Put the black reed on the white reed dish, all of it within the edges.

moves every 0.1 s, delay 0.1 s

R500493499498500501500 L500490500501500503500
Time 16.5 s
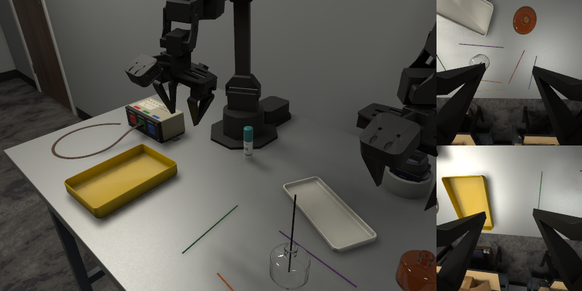C530 R480580412501600502569501427066 L560580343502600500568498427066

R504496496495500503500
R510500490491499506497
R518505483486498509500
R525507476482497512497
R528509473480497513500
R529510472479497514500
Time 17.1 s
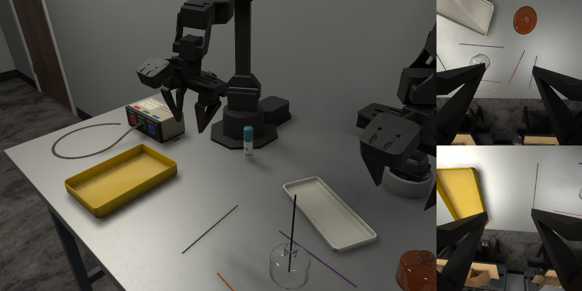C530 R485584406492599490569498428061 L560580343502600500568498427066

R529509472478497514500
R527508472478496515500
R526510472479496515500
R525513472480496515496
R525513472481496515500
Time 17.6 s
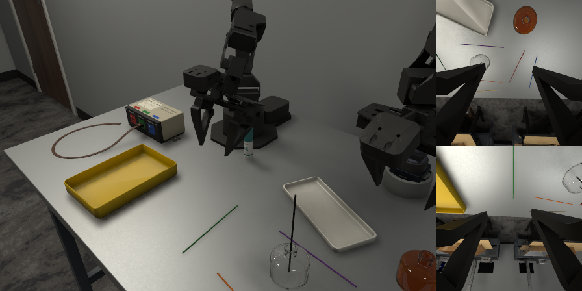C530 R496591395475590465572493431061 L560580343502600500568498427066

R525512472481495515497
R525512472481494516500
R526510472481494516500
R527509473482494517500
R527508473482494518497
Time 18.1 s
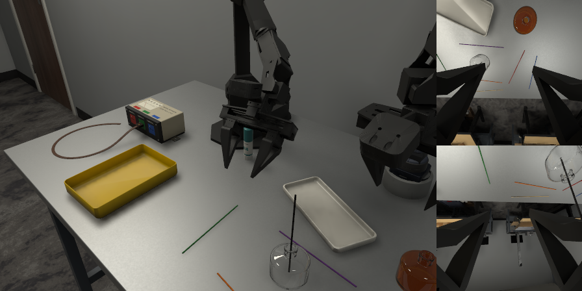C530 R505597384460571443575490435056 L560580343502600500568498427066

R527507474482494518500
R528505475481494519500
R529501474481494519500
R531497472479494518500
R531494474480494516500
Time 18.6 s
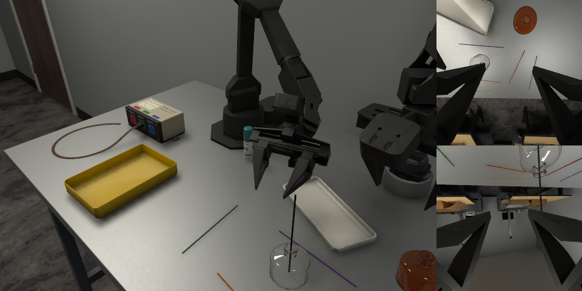C530 R516602375450545426580492440053 L560580343502600500568498427066

R528492476481495514497
R522491481485496510500
hold
hold
hold
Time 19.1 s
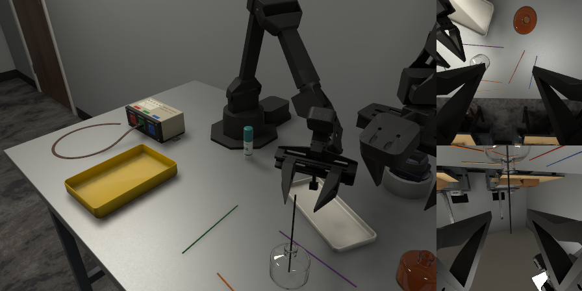C530 R524603369448523418584495446050 L560580343502600500568498427066

hold
hold
R494490485496500499491
R486490476496500498482
R481491471
R480491472496501498484
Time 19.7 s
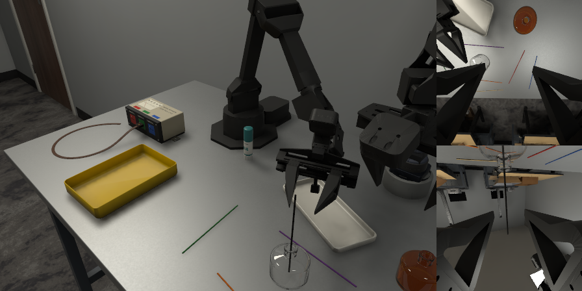C530 R522603365449522417584494447034 L560580343502600500568498427066

R487491477
R494491482
hold
R500491491497500499500
R500490494
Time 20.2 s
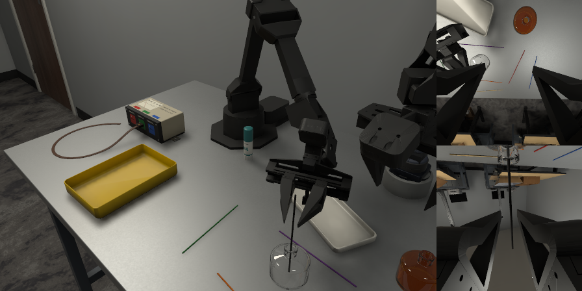C530 R518603359449522417584493446022 L560580343502600500568498427066

hold
hold
R502489495
R505489495497500499478
hold
R506490496498499500500
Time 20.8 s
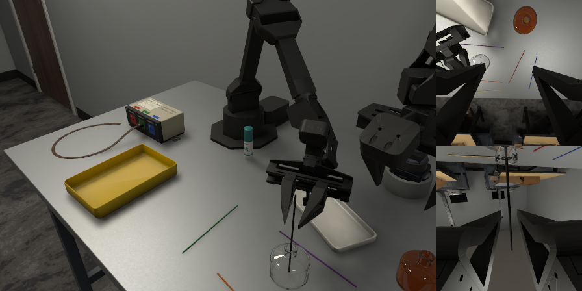C530 R518603359448522417584492446022 L560580343502600500568498427066

hold
hold
hold
hold
hold
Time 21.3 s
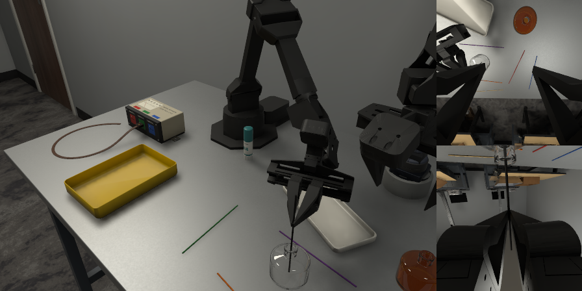C530 R518604359449523417584492446002 L560580343502600500568498427066

R504488496
R505480496496499499500
R505470496
R505460497
R505451497495498498500
R506442497
R506436497494498497500
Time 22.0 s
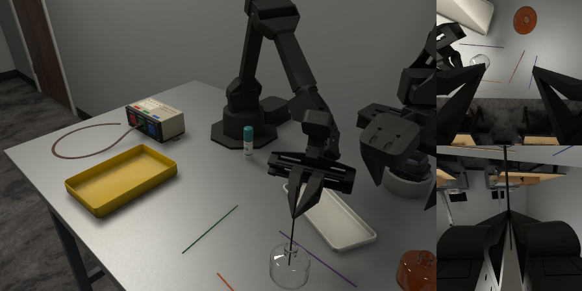C530 R519597359450524417584493447002 L560580343502600500568498427066

R506436497
R505442498494498497500
R505455498
R504466499
hold
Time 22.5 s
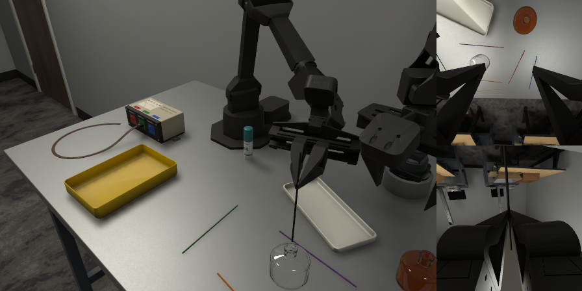C530 R519584358451523416585491448002 L560580343502600500568498427066

hold
R507481506501497499500
R511484513506494498500
R517486520511492497500
R521490525514490496500
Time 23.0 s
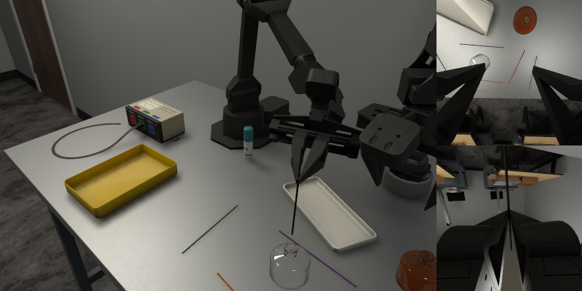C530 R521583361455531416587496451002 L560580343502600500568498427066

R523493527516489495500
R524495527516489494500
R525494525515489493500
R526494523514489493500
R526495523515490493500
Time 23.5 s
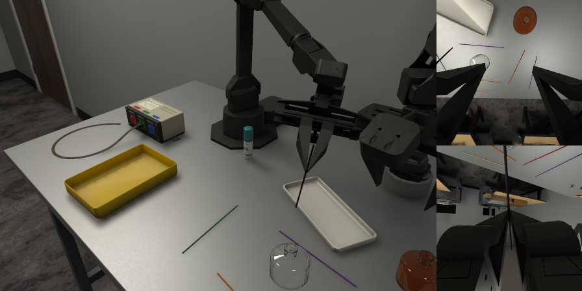C530 R530586371469554422593503465002 L560580343502600500568498427066

R526497522515490494500
R525498521515490494500
R525499519515490493500
R526504518516490494500
R525508516517491494500
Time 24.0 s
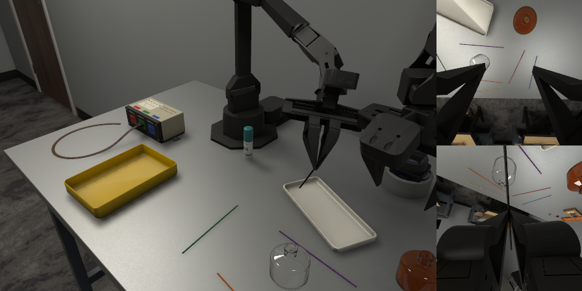C530 R538592380482575436598507480002 L560580343502600500568498427066

R523510514517491495500
R520514513517491495500
R519514512517491495500
R518515510517491495500
R516516508517492495500
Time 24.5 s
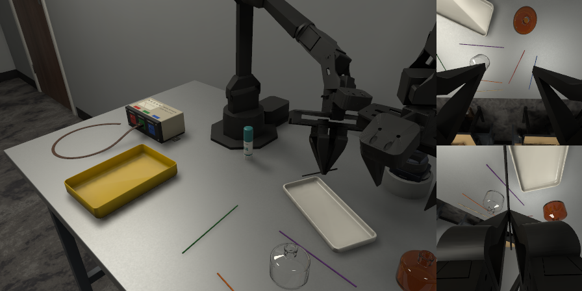C530 R546601387493590457600506496002 L560580343502600500568498427066

R515517506517492495500
R514517504517492495500
R513518502517492495500
R513518500517492496500
R512519498517491496500
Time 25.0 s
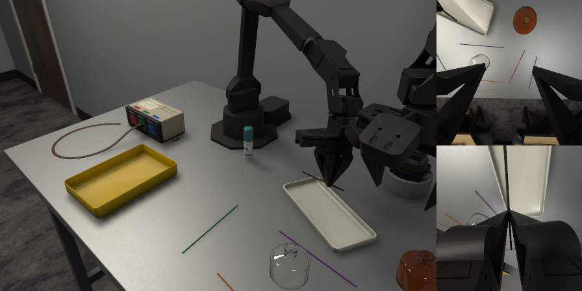C530 R552611391501599483600501509002 L560580343502600500568498427066

R512519495517491496500
R510518493517491495500
R508515491515493496500
R507511490512494496500
R505505491
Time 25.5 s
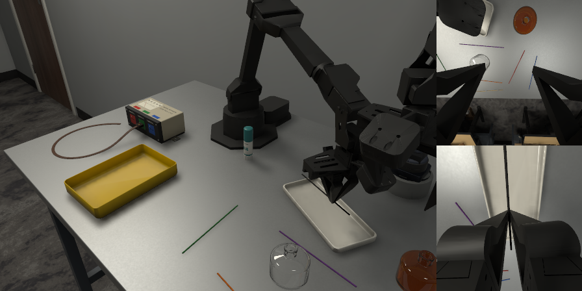C530 R555621391505599509598493521002 L560580343502600500568498427066

R503499492502498498500
hold
hold
R503501495499500499500
R504510496499501499500
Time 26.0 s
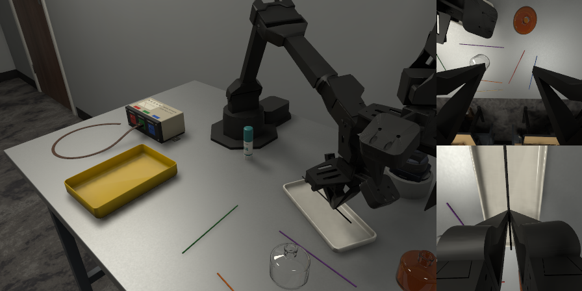C530 R556624391506599513597491522002 L560580343502600500568498427066

R505515496
R505514497499502499500
R504511499
R504507499
R503503499499500500500
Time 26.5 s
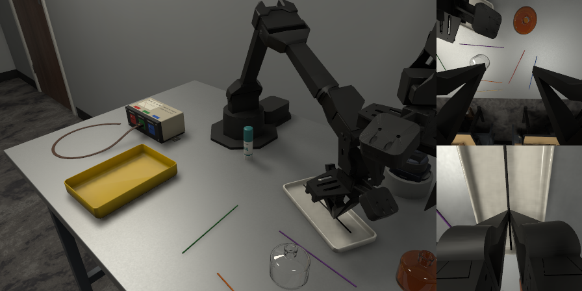C530 R557630390507599513597491520002 L560580343502600500568498427066

hold
hold
hold
R503496500499500500511
hold
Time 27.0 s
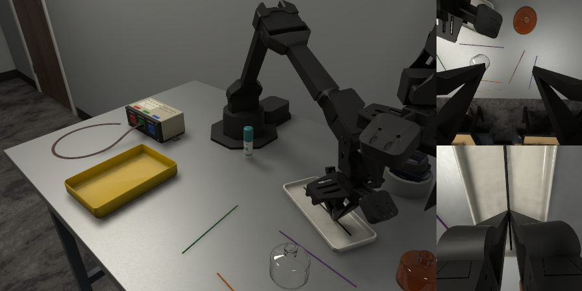C530 R557631390507599513597491520007 L560580343502600500568498427066

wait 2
R502494499
R503483497497500499500
R503469496496499498517
R502455501496499498500
R500442506496499498537
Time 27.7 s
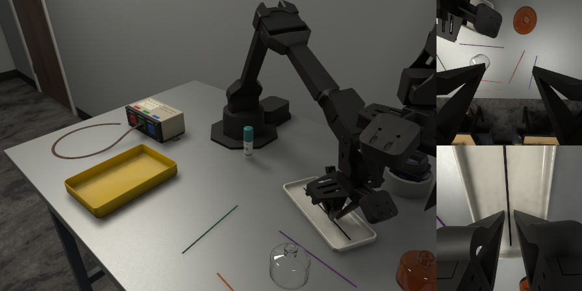C530 R557629391506599514598491520019 L560580343502600500568498427066

R499437512
R498438517496499498534
R497446520
R497457521
R499469515
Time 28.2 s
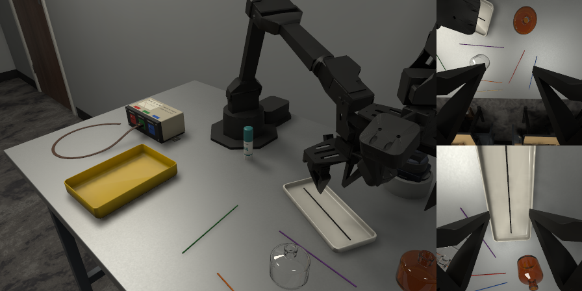C530 R555611396507599513597490522064 L560580343502600500568498427066

hold
hold
hold
hold
R502488501
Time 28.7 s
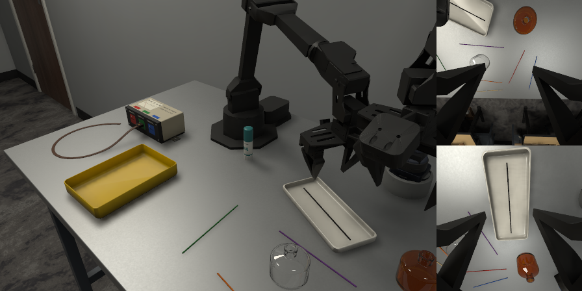C530 R554608399507599513597490522066 L560580343502600500568498427066

hold
hold
hold
hold
hold
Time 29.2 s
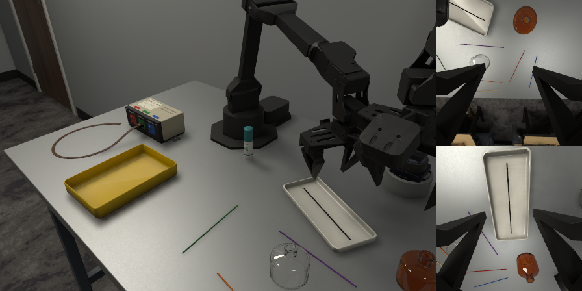C530 R554608399507599513597490522066 L560580343502600500568498427066

done
